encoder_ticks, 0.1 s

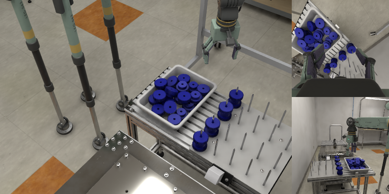R joints -47 99 85 110 79 92 -2, 685 -73 207, 0 0 -100, 88 47 0, 90. Torso joints 540. Base. Camera 834 -974 1016, -30 59 -75, 91 40 -4
1517,3174,3012,3297,2952,3094,2030,90,540,0,0,2048

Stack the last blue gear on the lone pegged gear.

done
